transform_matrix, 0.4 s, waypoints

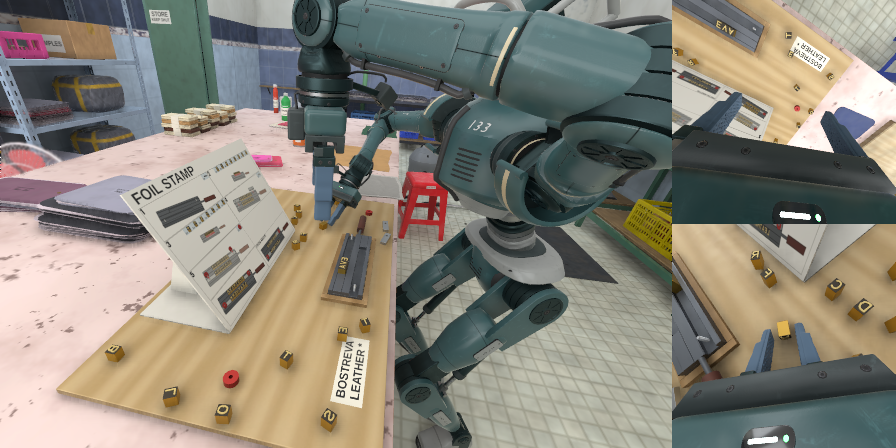R 407 -160 38, 53 51 -68, 70 -72 1, 30. L 454 265 308, 0 0 -100, 0 100 0, 110. Base. Camera 476 671 480, -10 -87 -48, -99 9 6
right matrix: 0.485 0.698 0.527 0.407 0.479 -0.716 0.508 -0.160 0.732 0.007 -0.681 0.038; gripper: 0.030
left matrix: -1.000 -0.002 0.000 0.454 -0.002 1.000 -0.001 0.265 0.000 -0.001 -1.000 0.308; gripper: 0.110
base: 0.000 0.000 0.000

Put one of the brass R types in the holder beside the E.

right matrix: 0.484 0.699 0.527 0.412 0.480 -0.715 0.508 -0.155 0.732 0.007 -0.681 0.033
